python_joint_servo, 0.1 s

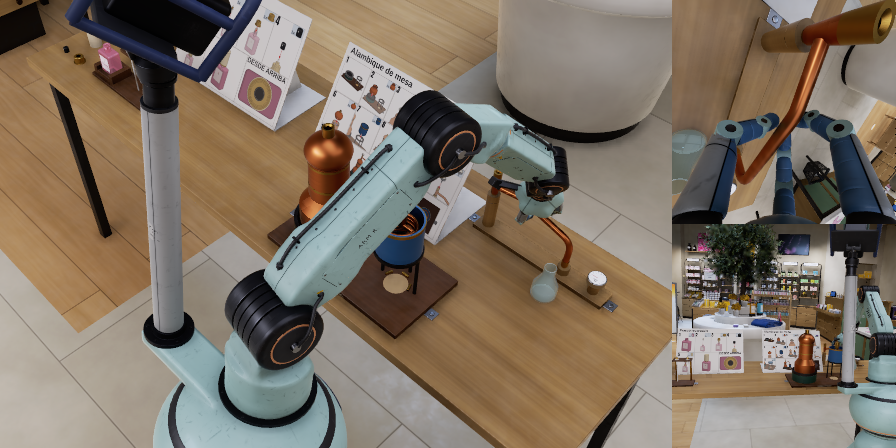R joints 11 38 87 43 29 -42, 640 -55 121, 43 22 -87, 90 -11 42, 16, tips 0 -15 147, 16 9 147, -12 7 147. Torso joints 245. Base. Camera -460 -576 1307, 48 49 -73, 71 -70 0
arm.servo_j([0.197, 0.666, 1.516, 0.747, 0.506, -0.737])
arm.gripper.move(0.016)
arm.move_thumb(0.000, -0.015, 0.147)
arm.move_index(0.016, 0.009, 0.147)
arm.move_middle(-0.012, 0.007, 0.147)
torso.move(0.245)
base.move(0.000, 0.000, 0.000)

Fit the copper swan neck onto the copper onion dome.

arm.gripper.move(0.006)
arm.move_thumb(0.000, -0.010, 0.147)
arm.move_index(0.012, 0.007, 0.147)
arm.move_middle(-0.007, 0.004, 0.147)
